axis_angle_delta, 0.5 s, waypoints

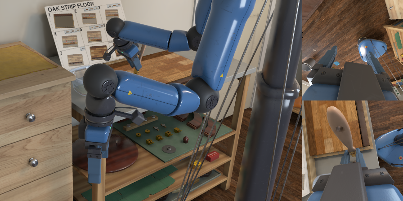R 374 -368 936, -35 -43 -83, -72 69 -6, 22. L 380 457 1009, 0 0 -100, 0 -100 0, 94. Base. Camera 233 1308 1626, 4 -89 -45, -99 -7 7

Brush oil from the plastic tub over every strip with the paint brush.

right position: -4.7 -4.4 -2.0; rotation: 0.95 0.31 -0.04 0.6; gripper: 0.0
left position: 0.0 0.0 0.0; rotation: 0.98 0.19 0.00 0.1
base: 0.0 0.0 0.0
